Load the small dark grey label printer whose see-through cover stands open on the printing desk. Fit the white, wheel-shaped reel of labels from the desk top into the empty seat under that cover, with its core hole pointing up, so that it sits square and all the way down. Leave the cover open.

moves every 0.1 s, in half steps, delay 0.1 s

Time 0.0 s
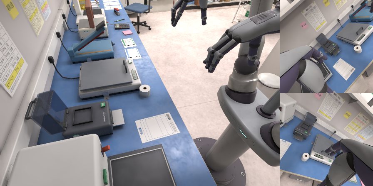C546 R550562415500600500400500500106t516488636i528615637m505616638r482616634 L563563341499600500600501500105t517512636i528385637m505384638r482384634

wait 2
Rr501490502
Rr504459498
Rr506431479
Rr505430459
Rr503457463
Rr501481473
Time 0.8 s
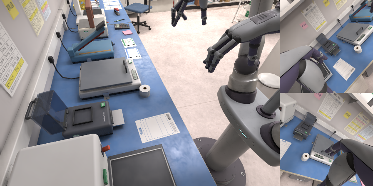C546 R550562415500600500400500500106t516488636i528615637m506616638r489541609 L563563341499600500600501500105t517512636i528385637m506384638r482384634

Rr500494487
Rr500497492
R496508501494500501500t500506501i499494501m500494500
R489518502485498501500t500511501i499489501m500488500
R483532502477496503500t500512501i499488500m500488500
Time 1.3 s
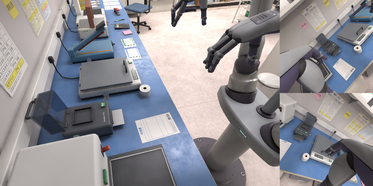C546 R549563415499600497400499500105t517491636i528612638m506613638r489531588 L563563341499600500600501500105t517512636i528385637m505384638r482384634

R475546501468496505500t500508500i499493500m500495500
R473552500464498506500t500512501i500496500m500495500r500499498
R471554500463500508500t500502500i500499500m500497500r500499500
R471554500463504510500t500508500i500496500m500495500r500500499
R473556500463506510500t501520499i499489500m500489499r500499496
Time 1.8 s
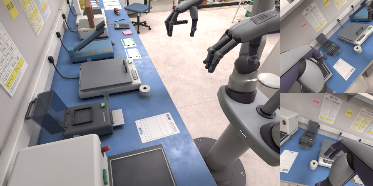C546 R542576414495594467400494498080t517505637i527601638m505602638r489530588 L563563341499600500600501500105t517512636i528385637m506384638r482384634

R474558498463508512500t500501500i500499500m500498500r500501500
R474556496466512513500t500493500m500501500r500500502
R475558494468516514500r500501503
R475558493468518514500
R477556491472522514500m500501500
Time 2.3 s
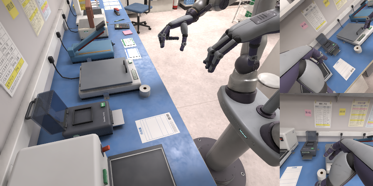C546 R534591411480577440402484512078t517505637i527599638m506599638r489531588 L563563341499600500600501500105t517512636i528385637m505384638r482384634

R477556491477526513500
R480552489481530510500
R480552487484532509500
R481550486486534507500
R481548484489538504500
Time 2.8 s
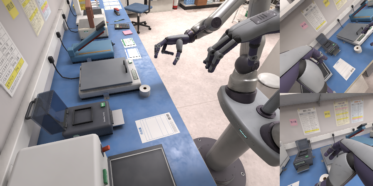C546 R528605407455561435411479541080t517504637i527600638m506600638r489531588 L563563341499600499600501500105t517512636i528385637m505384638r482384634

R483546482491538502500
R485544482494538501500
R485540482496538501500
R485536482498538502500
R485538482500538502500
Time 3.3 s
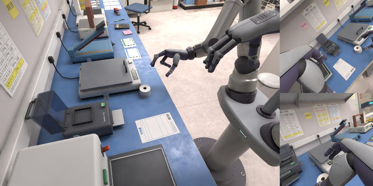C546 R522616404433556451432481571080t517504637i527600638m506600638r489531588 L563563341499600499600501500105t517512636i528385637m505384638r482384634

R485536482500538502500
R485534484499538504500
R487534485499538506500
R486534487499538506500
R486532487501536506500
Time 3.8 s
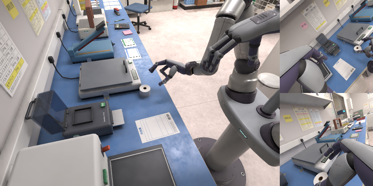C546 R518626400418553478463480591080t517503637i527600638m506600638r489531588 L563563341499600499600501500105t517512636i528385637m505384638r482384634

R486530489500534508500
R486528491500532508500
R489524494498528508500
R491518494499522506500
R495510497499512504500
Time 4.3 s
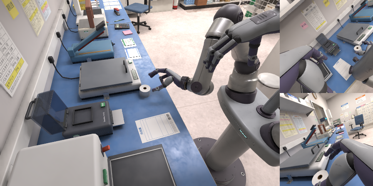C546 R514633399412547504493479598080t517503637i527600638m506600638r489531588 L563563341499600499600501500105t517512636i528385637m506384638r482384634

R498504500500504502500
hold
hold
R492514498
R482526498
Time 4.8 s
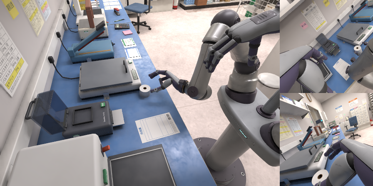C546 R514634399411546507497479598080t517503637i527600638m506600638r489531588 L563563341499600500600501500105t517512636i528385637m506384638r482384634

R478534499
R478536499t500501500i500499500m500497500
R480538498t500503500i500496500m500496500
R484536499
R490526500t500503500
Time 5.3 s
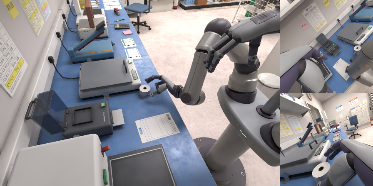C546 R508644398411546507497479598076t517505637i527597638m505597638r489531588 L563563341499600500600501500105t517512636i528385637m506384638r482384634

R494518501t500503500m500497500r500500499
R498510500t499500500m500499500r500499500
Rt500502500i500499500m500498500
Rt500508500i500495500m500496500r500499496
R500500500t500503500i500496500m500495500r500501500
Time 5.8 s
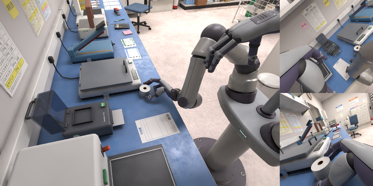C546 R507647398411546507497479598071t517508637i527595638m505594638r489530588 L563563341499600500600501500105t517512636i528385637m506384638r482384634

Rt500507500i499492500m500490500r500501501
Rt500509500i499490500m500495500
Rm500495500
Rt500500499i500500499m500499500
Rt500506499i500497499m500496499r500499497
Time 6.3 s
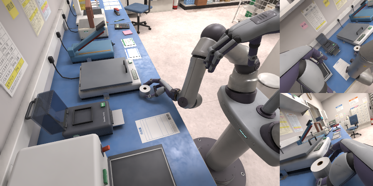C546 R507647398411546507497479598058t517513637i526589638m505585638r489531588 L563563341499600500600501500105t517512636i528385637m506384638r482384634

Rt500512498i500493499m500494498r500498495
Rt501515498i499492499m500494498
Rt501517498i499490499m500492498r500499495
Ri499489499r500499495
Rm500492498r500499495
Ri499490499r500499495
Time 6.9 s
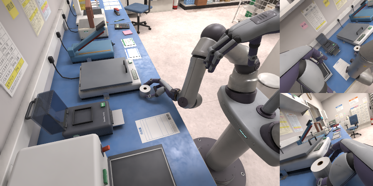C546 R507647398411546507497479598055t517515637i526588638m506584637r489528580 L563563341499600500600501500105t517512636i528385637m505384638r482384634

Rr500499495
R500488500r500499495
R504464499r500500495
R503436497500496500500
R494414490500488500500m500492499r500500496
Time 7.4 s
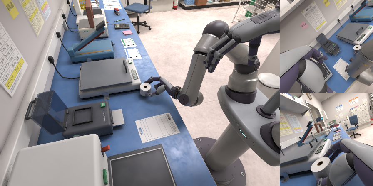C546 R507640398411546506496479598055t516515637i526588638m505584637r489528573 L563563341499600500600501500105t517512636i528385637m506384638r482384634

R480404481500482500500
R462408469500480500500
R443420459500478500500
R429438452500476500500
R422454446500476502500
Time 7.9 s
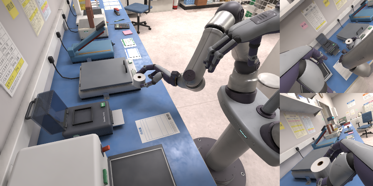C546 R495617388412546489477479595055t516515637i526588638m505583638r489527570 L563563341499600500600501500105t517512636i528385637m506384638r482384634

R415466440500476502500
R411480438500476500500
R409490437500476500500
R412500436500476502500
R410506435500476502500
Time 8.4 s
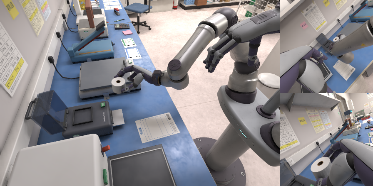C546 R472612371416546470457479588055t516515637i526588638m506583638r489527570 L563563341499600499600501500105t517512636i528385637m505384638r482384634

R407512437500476500500
R411516438498476500500
R411524440498476502500
R418528445500478502500
R432528454500482500500
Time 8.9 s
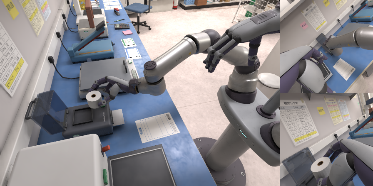C546 R448616353425546453439479577055t516515637i526588638m505583638r489527570 L563563341499600499600501500105t517512636i528385637m506384638r482384634

R452522467498486500500
R467516481498492502500
R485510493
hold
hold
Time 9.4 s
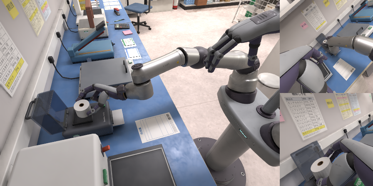C546 R441619348428546448435479573055t516515637i526588638m505583638r489527570 L563563341499600500600501500105t517512636i528385637m506384638r482384634

hold
hold
R492506500
R485514501
R485522501
R492522500
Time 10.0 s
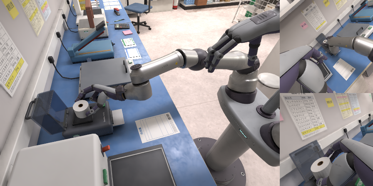C546 R439621348428546448435479573055t516515637i526588638m505583638r489527570 L563563341499600500600501500105t517512636i528385637m506384638r482384634

R496524501
R498520500t503517498m500492497
R498518500
R500512500
hold
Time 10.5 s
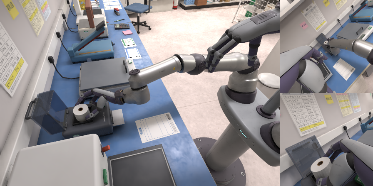C546 R438626348428546448435479573055t518515637i526588638m505583637r489527570 L563563341499600500600501500105t517512636i528385637m506384638r482384634

R500500500
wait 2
Rt500513499i499493500m500494499
Rt500504500i500498500m500498500
Rt500499500i500501500m500501500
Rt500499500i500501500m500501500
Rt500498500i500502500m500502500
Rt500498500i500502500m500502500
Rt500495500i501506500m500507500r500500503
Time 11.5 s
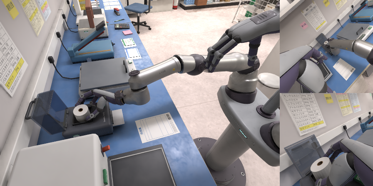C546 R438627348428546448435479573060t518512637i526590638m506585638r489527570 L563563341499600500600501500105t517512636i528385637m506384638r482384634

Ri500504500m500508500r500501510
Rt499495500i500502500r500502512
Rt499495500r500502510
R502500498t498493499i500501500m500503500r500502509
R507490504t498488499i501505500m500507500
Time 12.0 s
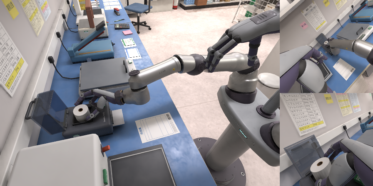C546 R438627349428546448435479573067t517510637i526594638m506594638r489529583 L563563341499600500600501500105t517512636i528385637m505384638r482384634

R514476509t498486499r500501505
R527460516t499490499
R538450525t501500500i500502500
R551444530t501505501
R558452533
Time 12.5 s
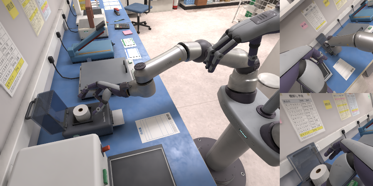C546 R447616354428545448435479573083t516500636i527599638m506600638r489530588 L563563341499600500600501500105t517512636i528385637m506384638r482384634

R566452537
R566458535
R557468529
R542480522
R522490511
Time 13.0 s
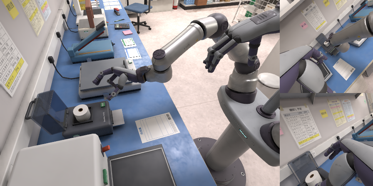C546 R462606362428545448435479573080t516503637i527600638m506600638r489530588 L563563341499600500600501500105t517512636i528385637m505384638r482384634

R507496504
hold
hold
hold
hold
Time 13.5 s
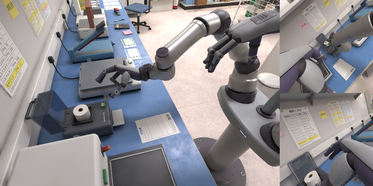C546 R463606362428546448435479573080t516503637i527600638m506600638r489530588 L563563341499600500600501500105t517512636i528385637m506384638r482384634

hold
hold
hold
hold
hold
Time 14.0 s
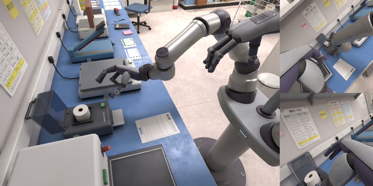C546 R463606362428546448434479573080t516503637i527600638m505600638r489530588 L563563341499600500600501500105t517512636i528385637m506384638r482384634

done
